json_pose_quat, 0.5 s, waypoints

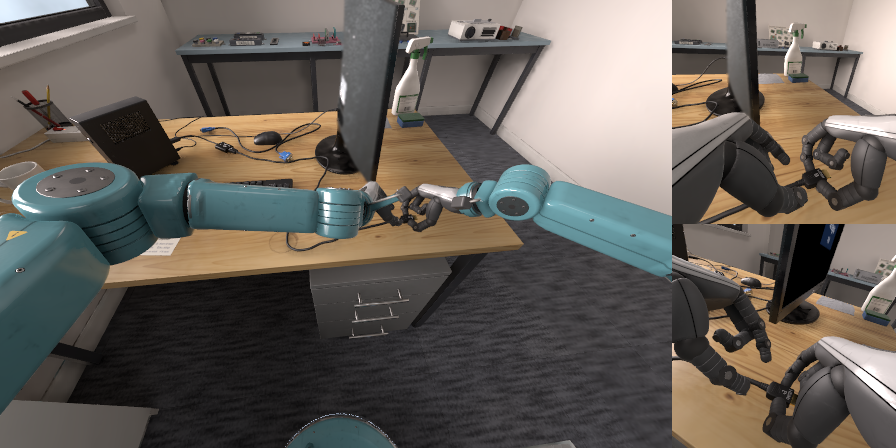R 561 -213 40, -3 47 -88, 100 8 1, 7, tips 19 31 107, 19 61 109, 6 45 62. L 559 -174 73, 2 -69 -72, -100 -5 2, 20, tips 15 -22 124, 16 -71 126, 6 -43 74. Base. Camera 222 -8 441, 65 -7 -76, -10 -99 0
{"right": {"position": [0.561, -0.213, 0.040], "rotation": [0.177, -0.657, -0.713, -0.169], "gripper": 0.007, "thumb": [0.019, 0.031, 0.107], "index": [0.019, 0.061, 0.109], "middle": [0.006, 0.045, 0.062]}, "left": {"position": [0.559, -0.174, 0.073], "rotation": [0.263, 0.676, -0.636, 0.264], "gripper": 0.020, "thumb": [0.015, -0.022, 0.124], "index": [0.016, -0.071, 0.126], "middle": [0.006, -0.043, 0.074]}, "base": [0.000, 0.000, 0.000]}

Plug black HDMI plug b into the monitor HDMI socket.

{"right": {"position": [0.561, -0.212, 0.040], "gripper": 0.000, "thumb": [0.019, 0.040, 0.102], "index": [0.020, 0.050, 0.103]}, "left": {"position": [0.560, -0.198, 0.055], "rotation": [0.267, 0.679, -0.631, 0.265], "gripper": 0.021, "thumb": [0.015, -0.022, 0.125], "index": [0.015, -0.072, 0.126], "middle": [0.007, -0.043, 0.074]}}
